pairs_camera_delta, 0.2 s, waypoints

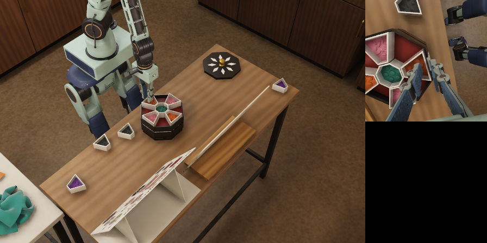R -155 -113 1808, -1 64 77, -75 -51 42, 20. Base. Camera 1479, 1 -62 -78

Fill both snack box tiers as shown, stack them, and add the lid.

position x=-5 y=-5 z=-13 rotation rx=+0.0 ry=-0.1 rz=+0.0 | base forward=+0 left=+0 turn_left=+0.0
